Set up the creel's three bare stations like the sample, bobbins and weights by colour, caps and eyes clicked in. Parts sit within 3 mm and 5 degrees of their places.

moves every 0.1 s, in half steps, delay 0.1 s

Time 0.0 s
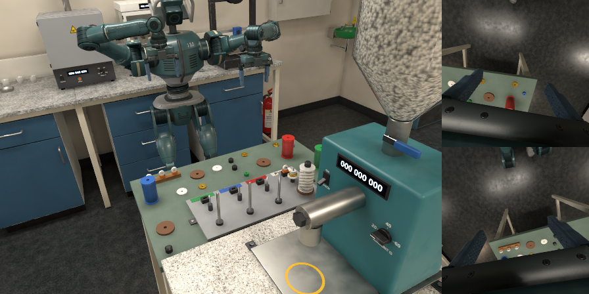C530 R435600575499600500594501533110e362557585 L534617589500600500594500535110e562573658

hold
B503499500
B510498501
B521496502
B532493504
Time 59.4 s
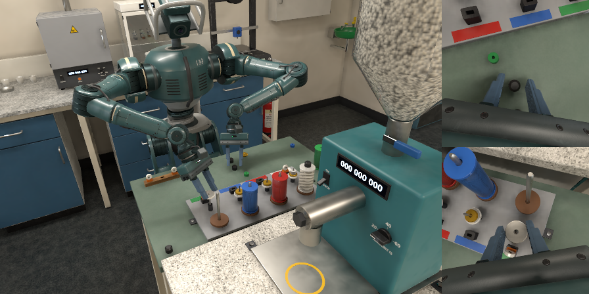C530 R482660446539587469441498420038e393586478 L506674509495587450400500510038e574600562

R500534500 L498510501500500500462
R500536500
R500530500 L500502500
R500520500
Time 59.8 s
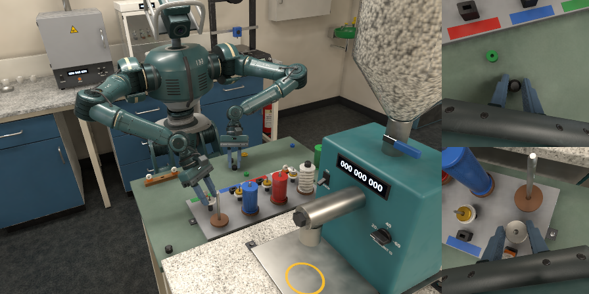C530 R482667447538587469441498419038e394589478 L506676509495587450400500510022e574602562

R500512500
hold
hold
R500502500503500501512 L500490500
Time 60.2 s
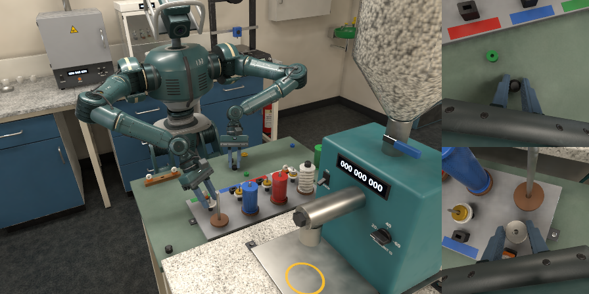C530 R482669446539587469441497419038e394591478 L506676509495587450400500510021e574602562

L501480497
R500500500 L506466487e505470502
R500496500 L513460476e506464504
R498482501e500496500 L523452462e505458507
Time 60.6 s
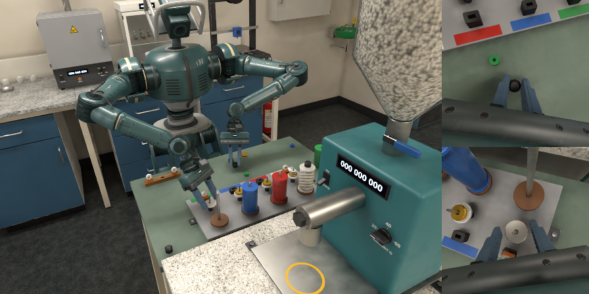C530 R482669446538587470441498419050e394591478 L507671508495587450400500510021e574599563

R495468504498496501500e489478504 L529450451e507458508
R480452516497488499500e467468508 L534446441e503456508
R461444529500480500500 L539446435e503460508
R441448544502472499500 L540448433e499464504
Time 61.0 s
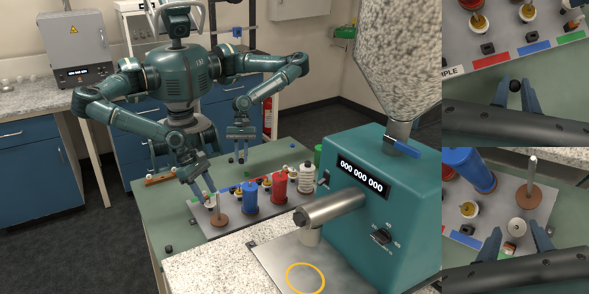C530 R480662449540587471445497416050e391587478 L514661497495587450400500510021e575590564

R430456555500464500500 L540450433
R422466560500460500500 L539452431
R420472562500458500500 L541452430497500499500
R418480563503458501500 L543454430
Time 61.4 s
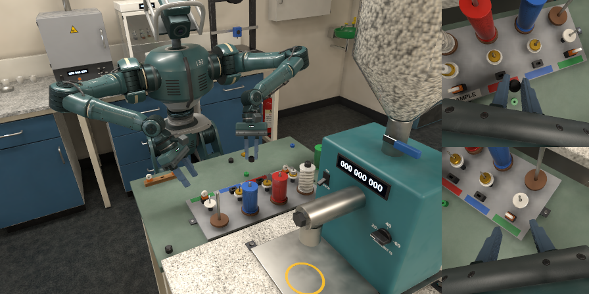C530 R465653460546587483468498405050e372584484 L522651483495587451400500510021e574584564

R418486563503458501472 L543458430
R418492563501458502500 L542460428e483486476
R417496564500458500500 L542464428e479488471
R417502566500456500500 L541466430
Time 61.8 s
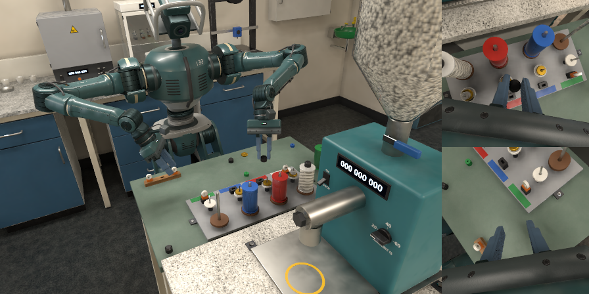C530 R446650475549587500501499400031e349588498 L532641467496586450400501510021e571581559

R417508566503456501500 L539472435
R418516563503458501500 L534482446
R423526557501462502500 L526494455
R436536548501468502500 L518506468
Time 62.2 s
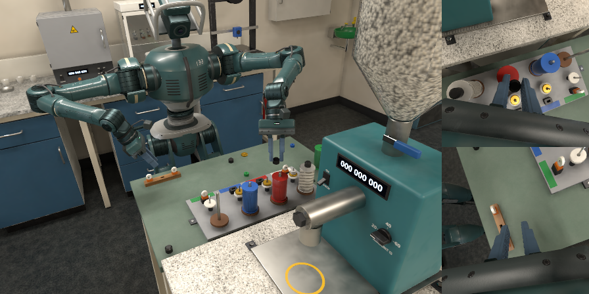C530 R430653488547587515530500405022e337594512 L540637455496586450400501510021e567582553

R455542535501476502500 L512514481
R474542518 L506520492
R489538506500496500500 L503518497
R496526501 L500512500
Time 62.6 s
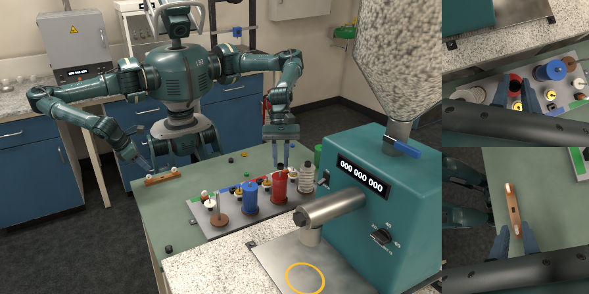C530 R423661493545587520541500409022e334596517 L541640453496586450400501510021e566584551

R500516500 L500508500
hold
R500502500
hold
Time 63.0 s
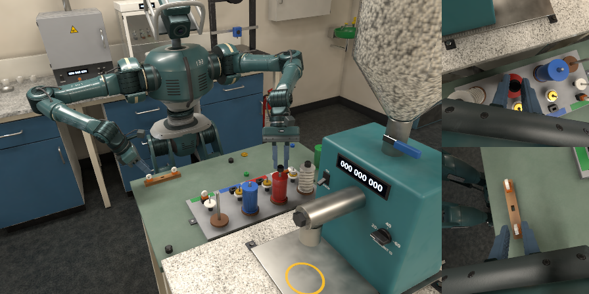C530 R423664493545587520541500409022e335596516 L541641452496586450400501510021e566585551

hold
L501506502
L501510502
L501516502
